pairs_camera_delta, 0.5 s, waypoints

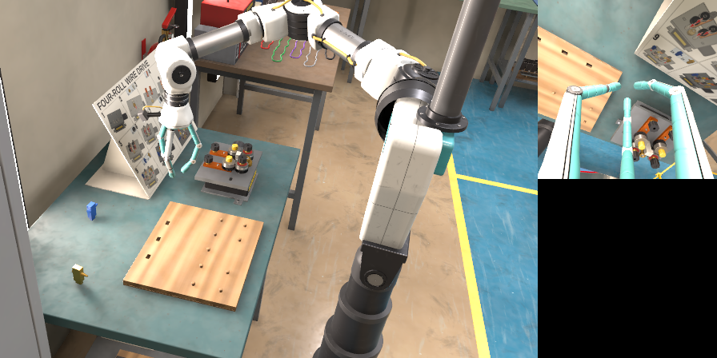R -250 -26 1398, -12 81 57, 21 -54 81, 29, tips 0 -21 199, 18 10 199, -18 10 199. Camera 918, 12 -81 -57

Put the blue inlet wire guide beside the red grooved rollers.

position x=-175 y=+68 z=-79 rotation rx=-0.8 ry=+5.6 rz=+4.6 grip=+1 thumb thumb_x=+0 thumb_y=+0 thumb_z=+0 index index_x=+0 index_y=+0 index_z=+0 middle middle_x=+0 middle_y=+0 middle_z=+0
